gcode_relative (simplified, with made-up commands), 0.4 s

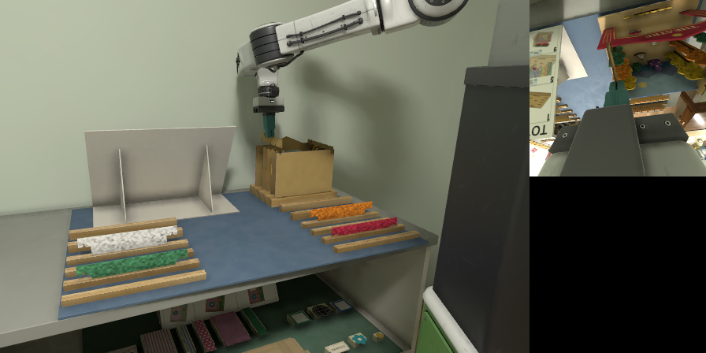R 762 334 232, -16 -7 -98, 45 -89 -1, 2. Base. Camera -505 316 427, 96 2 -26, 3 -100 3

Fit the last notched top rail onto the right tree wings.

G91 G1 X0.2 Y0.2 Z-7.9 A-0.5 B-0.2 C0.0 S0.0
